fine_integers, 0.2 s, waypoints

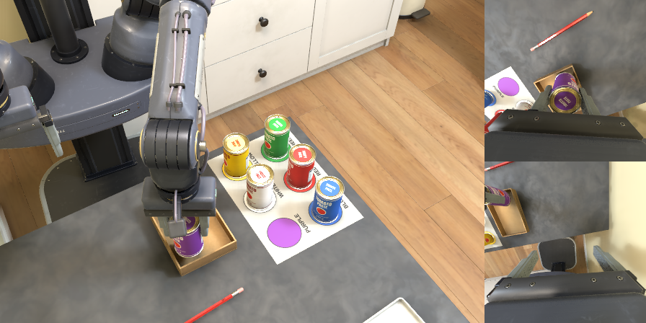R 443 -135 239, 0 0 -100, 0 -100 0, 110. L 582 77 99, 0 0 -100, -41 -91 0, 52. Camera 1048 -17 874, -57 24 -79, 41 91 -1
44280,-13464,23950,31412,-5,-36,11000,58184,7734,9945,30708,-6627,-65,5225

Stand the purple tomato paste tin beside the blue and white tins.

44258,-13493,23955,31410,-5,-17,11000,58589,10374,13482,30700,-6618,-38,4024
